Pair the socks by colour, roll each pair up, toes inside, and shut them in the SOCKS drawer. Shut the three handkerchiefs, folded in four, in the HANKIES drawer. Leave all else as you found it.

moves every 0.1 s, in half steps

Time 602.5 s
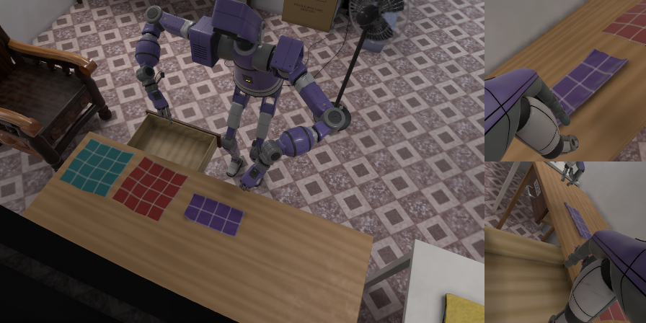C559 R413818509503598481556483419063t515495625i519602625m506544587r490540566e404749604 L513818414489599509564500577007t515469624i516438625m507456574r490460566e602766462

hold
Rm500499495
Ri500501500
Ri500501500
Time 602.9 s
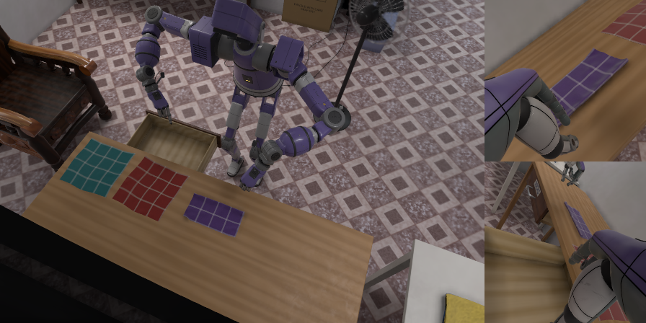C559 R413818509503598481556483419072t515488623i515606624m506544574r490540566e404749604 L513818414489599509564500577007t515469624i516438625m507456574r490460566e602766462

hold
hold
B501502500
B505508501
B510515502
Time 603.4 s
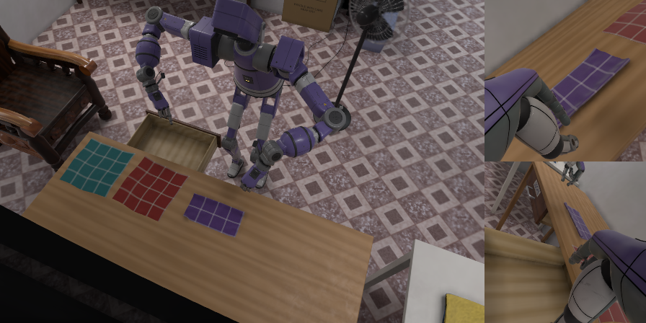C559 R414818507503598481556482419072t515488623i515606624m506543574r490540566e405749603 L515817412489599508564500577007t515469624i516438625m507456574r490460566e603766460

B514522502
B518527502
B521531503
B521533503
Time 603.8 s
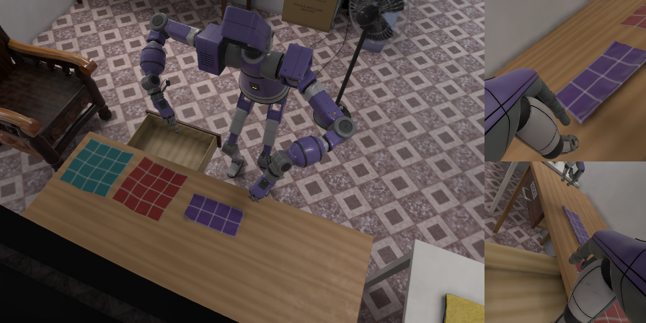C559 R423818494503598481557483420072t515488623i515606624m506543574r490540566e412749591 L524818399489599509563500577007t515469624i516438625m507456574r490460566e611766450

B520532503
B519529503
B517525503
B513520502
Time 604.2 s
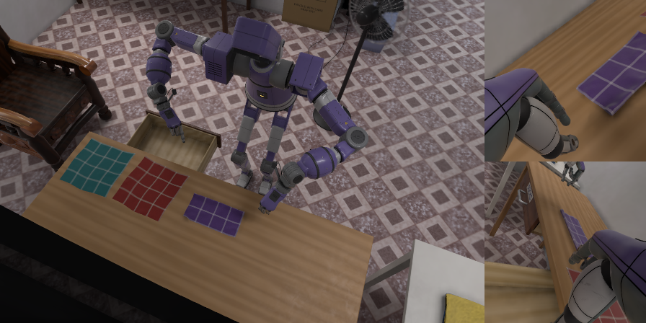C559 R432818480503598481558483420072t515488623i515606624m506543574r490540566e420749577 L534818387489599509563500578007t515469624i516438625m507456574r490460566e620766438

B509514501
hold
hold
hold
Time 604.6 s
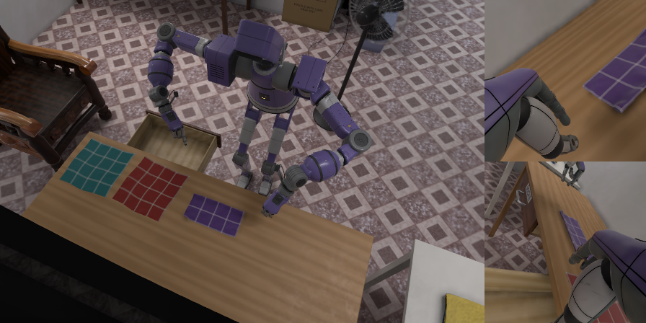C559 R433818478503598481558483420072t515488623i515606624m506543574r490540566e422749573 L535818385489599509563500578007t515469624i516438625m507456574r490460566e623766434

hold
hold
hold
hold
